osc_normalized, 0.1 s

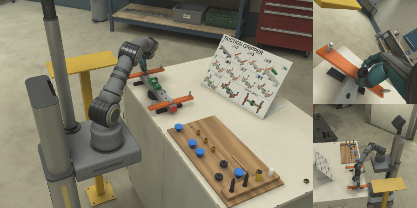R 424 449 981, 1 -2 -100, 14 99 -2, 35, tips 12 15 104, 20 63 105, 5 63 105. Base. Camera -215 -1050 1885, 35 74 -57, 90 -43 1

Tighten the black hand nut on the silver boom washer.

[0.002, -0.002, 0.000, 0.000, 0.002, 0.206, 0.29, 0.000, 0.016, 0.000, 0.000, -0.013, 0.000, 0.000, -0.016, 0.000, 0.000, 0.000, 0.000]
